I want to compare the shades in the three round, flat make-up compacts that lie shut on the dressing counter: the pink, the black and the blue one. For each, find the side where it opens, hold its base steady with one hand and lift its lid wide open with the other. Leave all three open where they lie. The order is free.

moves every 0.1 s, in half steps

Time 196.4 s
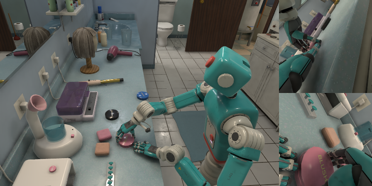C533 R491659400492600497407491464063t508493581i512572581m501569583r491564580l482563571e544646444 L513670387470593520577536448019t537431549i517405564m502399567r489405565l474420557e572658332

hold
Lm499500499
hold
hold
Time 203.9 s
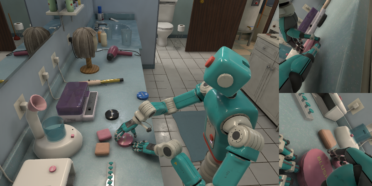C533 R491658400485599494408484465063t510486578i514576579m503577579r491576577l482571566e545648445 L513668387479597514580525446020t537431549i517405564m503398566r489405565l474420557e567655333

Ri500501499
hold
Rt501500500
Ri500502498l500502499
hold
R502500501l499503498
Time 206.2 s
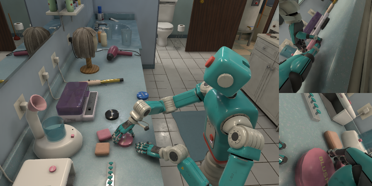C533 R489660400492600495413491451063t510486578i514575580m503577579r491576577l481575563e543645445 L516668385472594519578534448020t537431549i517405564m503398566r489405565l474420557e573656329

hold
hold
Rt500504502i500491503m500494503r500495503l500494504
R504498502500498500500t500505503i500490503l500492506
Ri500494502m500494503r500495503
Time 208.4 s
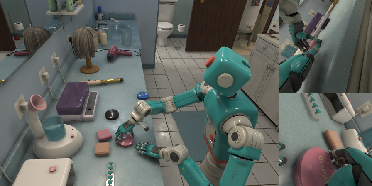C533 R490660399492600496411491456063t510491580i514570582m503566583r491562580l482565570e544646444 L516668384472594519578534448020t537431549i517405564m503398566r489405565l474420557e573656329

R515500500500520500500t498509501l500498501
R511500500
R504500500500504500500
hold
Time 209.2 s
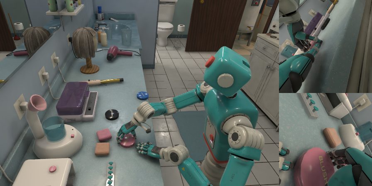C533 R491660399492600497407491464063t510491580i514569582m503566583r492562581l482562571e544647443 L516668385472594519578534448020t537431549i517405564m503398566r489405565l474420557e573656329

L491498507
L490498509
L490500509
L493500508m500501501
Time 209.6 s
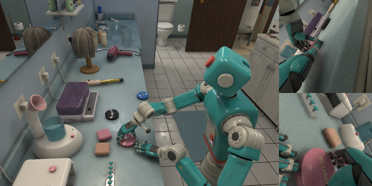C533 R491660399492600497407491464063t508491580i514570582m502566583r491563581l482562571e544647443 L514668386471594519578534448020t537431549i517405564m504398567r489405565l474420557e571657331

Rt501507501i499486503r501497500l500501500 L494502504m499500500
Rt503507501i499486503m501490500 L497506503500500500500m499500500
L498510504m498500499
Rt505507501 L498510504m498501500
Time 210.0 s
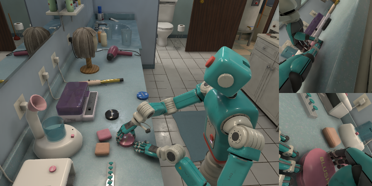C533 R491660399492600497407491465063t506492580i513570582m502567583r491564580l482563571e544647443 L513669386470593520577536448020t537431549i517405564m505398566r489405565l474420557e572657331

L499510502m497501500
L499510502
hold
L499500502m498501502
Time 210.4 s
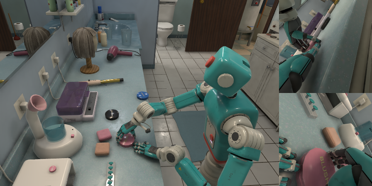C533 R491660399492600497407491464063t508492580i513570582m502567583r491564580l482563571e544647443 L513670386470593520577536448020t537431549i517405564m503397564r489405565l474420557e572657331

L499498502m498502503
hold
Lm499503503
hold
Lm499503503
L499502502m499502502
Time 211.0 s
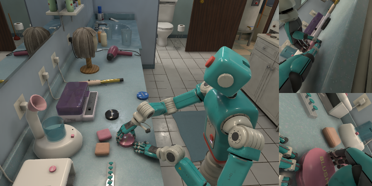C533 R491660399492600497407491465063t508492580i513570582m502567583r491564580l482563571e544647443 L513670387470593520577536448020t537431549i517405564m503398566r489405565l474420557e572657331

Rt504507501i500485503r500496500 L496500505
L493500506m499501502
L493500508500500496500m499501502
L494502509503500493500m499501502
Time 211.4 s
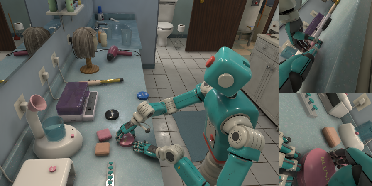C533 R491660399492600497407491465063t508493580i512571581m501568583r490564580l482563571e544647443 L512669387470593521577537448019t537431549i517405564m503400568r489405565l474420557e571657332

L496502509509500489500m499503503
R508500497499498497500 L496502509513500484500m499502502
L498502510517500479500
R508498497498498495500 L497500512519502475500m498501502
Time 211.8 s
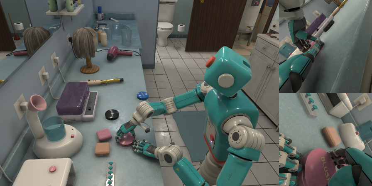C533 R491660400493600497407492465063t506493580i512571581m501568582r489565580l482563571e544646443 L512668389477592532580536453018t537431549i517405564m504400569r489405565l474420557e571657332

R508498497 L498498510516504472500
R508498497498500495500t503511502i502489503m502491500r503496501 L499496508512504470500m497500501
L500494504509504471500m496500500
L500494504508504475500m495500500
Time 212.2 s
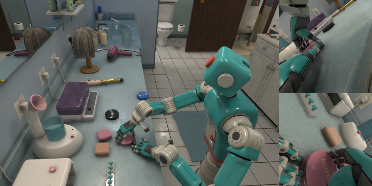C533 R491660399496600496407495465063t506494580i513571581m501570582r490567580l482563571e543646443 L513667390493591542584527454018t537431549i517405564m508401570r489405565l474420557e568656332

R507498499499498497500t503510502r502495501 Lm491499499
Rt505510502i500489503m501489501 Lm493499499
L501502503m490498498
Rt506510502 Lm492498497
L499502502498500495500m488498497
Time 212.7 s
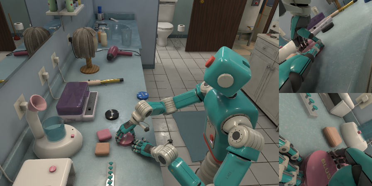C533 R491659399497600496407496464063t506494581i513571581m501570582r490568580l482563571e543646443 L513666390497590543585525453018t537431549i517405564m508401570r489405565l474420557e567655332

Lm488498496
L499504502m489497496
Rt506520502i499483504m501486501r501493501l500499500 Lm489497495
Rt506533499i499476504m502482500r501491501 L502504501m488497495
Rt506534498i500475504m502481500 Lm485497494
Rl500501500 Lm487497494
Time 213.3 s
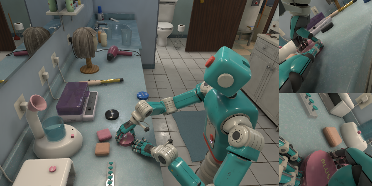C533 R491659400497600495407496464063t507495581i513571581m501569582r489567580l482562571e543646443 L513666390497590543585525453018t537431549i517405564m507401570r489405565l474420557e567655332

Lm486498494
Rr502491501 Lm486497493
Rm502481499l500499501 Lm485497492
Lm485498494
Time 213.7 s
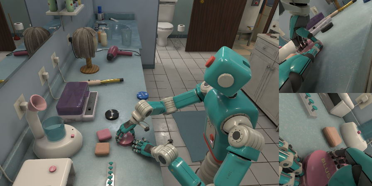C533 R491659400497600495407496464063t508496581i513572581m501570583r489568580l482562571e543645443 L513666390497590543585525453019t537431549i517405564m506400567r489405565l474419557e567655332

Lm485498494
Rt502533497i499474503r503491501l500501500 Lm484498495
hold
Rl500499500 Lm484498496
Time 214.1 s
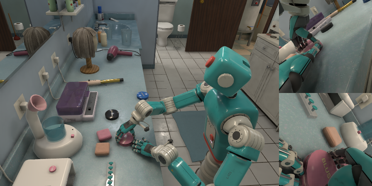C533 R491659399497600495407496464063t509496581i512571581m501570583r489568580l482562571e543645443 L513666390497590543584525453019t537431549i517405564m504400566r489405565l474419557e567655332

R507500499499500497500 L498504499496498498500m484498496
R505498498498500495500 L496504498492498499500m484498496
R505498498498500495500t501532497i500473504m502479499r503490501l500502499 L497504497487498501500m484498496
R506498496499498493500 L497504497483498504500
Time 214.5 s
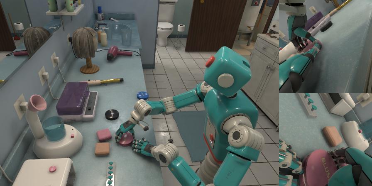C533 R491659399501600495406499465063t509497582i512572581m501571582r489568580l482560572e543645442 L513667389494593537584525451019t537431549i517405564m503399566r489405565l474419557e567655332

R508496497499498493500t499532497i500472504r503489502 L498506495478498506500m484499497
R507496499499498491500 L498506495475498507500m485499497
R507496499498498488500 L497504497475498509500
R507496499498498488500 L496504498477498508500m488500497
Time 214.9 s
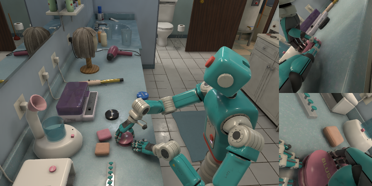C533 R491658399506600494407504465063t508496581i512572581m501571582r489568580l482561571e542643441 L513667388486596524582525448020t537431549i517405564m495398565r488405565l474419557e566654332

Rt499532497r504490501 L498504499486498503500m491500497
R507498499 Lm493500498
Lm498500499r502499500
Lm499500500
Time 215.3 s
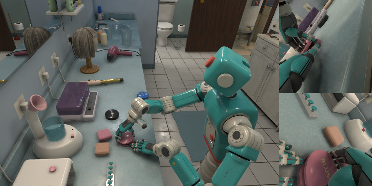C533 R491658399509599493407506464063t507495581i513571581m501570582r490568580l482561571e541643441 L512668388484597519582524448020t537431549i517405564m491398564r486405565l474419557e565654333

Lm501501501r502499499
R504498500500500496500 L500500500496500500500m502501502r502499498
R503496499497500486500i499474503m502481499 L500500500490500504500m503501502r502499499
R503494499497498481500 L500500500487500505500m504501502
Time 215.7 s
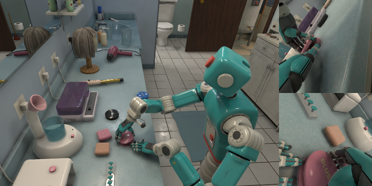C533 R491658399515599492407511465063t505495581i513570582m502569582r491568580l482561571e541642440 L512668387481597514581524447020t537431549i517405564m493398565r487406566l474419557e565654333

R503494499497498486500 L502500501491502501500m505501503
R504496500499500493500 L502492501493502495500m505501503
R504498500t503533498i498476503r502491501 L504482500495500491500m506501503
L500478504494500489500m506501502
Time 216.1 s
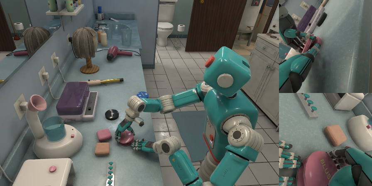C533 R491657399519598492408515465063t505494581i514570582m502569583r491568580l482562571e540640439 L512666387483598511582520446019t537431549i517405564m496400568r488405565l474419557e563653333

Rt505534498 L494482509494502489500m506500500r501498498
R503498499499500497500 L492492510494502493500m506499499
R503498499499500493500t507534498 L495506507496502494500m507497497
R503496499498498488500 L498512504
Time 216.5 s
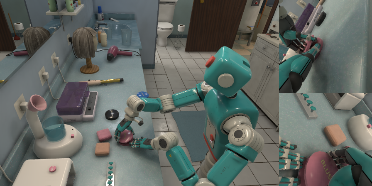C533 R490656399522597491408518464063t504495581i513570582m502570582r490568580l482562571e539639439 L511664388488599508582514445017t537431549i517405564m497404572r488403563l474419557e560651335

R501494498497498481500t509533498r502490502l500499500 L498512504m508495495
R499494497498500478500 Lm509495495
R501496498498500478500 Lm510495495
R503498499498500484500
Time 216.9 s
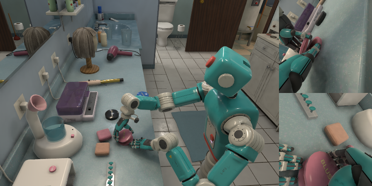C533 R490655400535593490411529464063t505495581i513570582m502570582r490568580l482562571e537634436 L511665388487599508582515445018t537431549i517405564m498402570r488403563l474419557e560652335

R505498498497500490500t509533498i498476503r502491501l501499500 Lm511495495
Lm511495495
Lm512495494
Lm512495493
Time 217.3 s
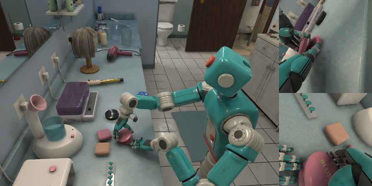C533 R489655400537592489412531464063t506495581i512570582m501570582r490568580l482562571e537633435 L511665388487599508583515446018t537431549i517405564m499401570r488403563l474419557e560652335

L500504504m513494492
L506504500497502497500m513494492
L513506499498502499500m514494491
L517502496500502500500m514496492
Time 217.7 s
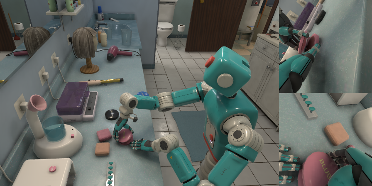C533 R489655400537592489412531463063t508494581i512570582m501569582r490567580l482562571e537633435 L512666387487599508583515446020t537431549i517405564m501398566r488403563l474419557e561652334

L517498496501504503500m515498494
L510492497
R504500500t499534497i499477503m502483500r501493501l501500500 L501486503m506498496
Rt495534497r501494500l499502499 L490488509499500497500m495501503
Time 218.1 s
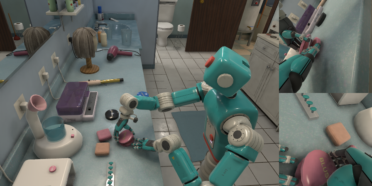C533 R490655399538592489412531463063t515494581i512570582m501568583r490565581l483560571e537634435 L513664387486599509582516445021t537431549i517405564m516395560r488403563l474419557e562652333

Rt493534497 L481494514498500495500m491502506
Rt492534497i500477503 L487502512m492502505
L495508507497500497500m494503504
Rt494534497r502493501 L501510503i500502502m495501501
